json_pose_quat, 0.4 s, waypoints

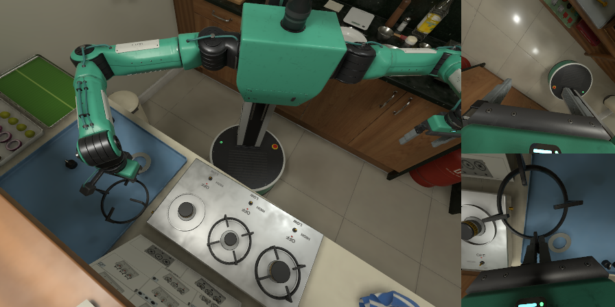R 501 -483 168, -1 -1 -100, -19 -98 1, 6. L 312 504 245, 0 0 -100, 0 -100 0, 110. Base. Camera 726 -186 833, -46 4 -89, -6 100 7
{"right": {"position": [0.501, -0.483, 0.168], "rotation": [0.007, 0.995, -0.098, -0.004], "gripper": 0.006}, "left": {"position": [0.312, 0.504, 0.245], "rotation": [0.001, -1.000, 0.000, 0.001], "gripper": 0.110}, "base": [0.000, 0.000, 0.000]}

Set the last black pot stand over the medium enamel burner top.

{"right": {"position": [0.513, -0.315, 0.170], "rotation": [0.003, 0.990, 0.144, 0.000], "gripper": 0.000}, "left": {"rotation": [0.000, -1.000, 0.000, 0.001]}}
